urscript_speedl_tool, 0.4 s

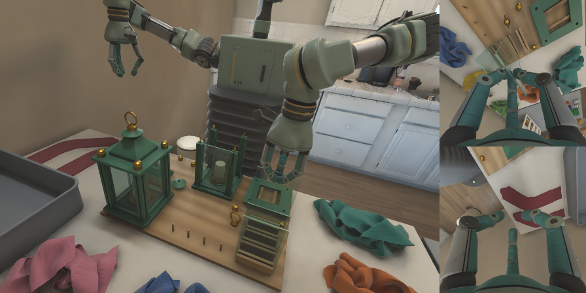R -307 169 753, 0 100 0, -98 0 -22, 34, tips 0 -25 146, 22 13 146, -22 13 146. L 160 285 383, 0 100 2, 36 -2 93, 0, tips 0 9 146, 5 -4 146, -5 -4 145. Base. Camera 530, 5 50 87, 100 -9 0

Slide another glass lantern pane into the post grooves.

speedl(in_tool([-0.001, 0.000, 0.000, 0.00, 0.00, 0.00]), a=5) # right
rq_move(193) # right
set_thumb([0.000, 0.000, 0.000]) # right
set_index([0.000, 0.000, 0.000]) # right
set_middle([0.000, 0.000, 0.000]) # right
speedl(in_tool([0.032, 0.041, -0.217, 0.00, 0.00, 0.00]), a=5) # left
rq_move(216) # left
set_thumb([0.000, 0.000, 0.000]) # left
set_index([-0.002, -0.005, -0.002]) # left
set_middle([0.005, -0.002, -0.005]) # left
set_base([0.000, 0.000, 0.000])
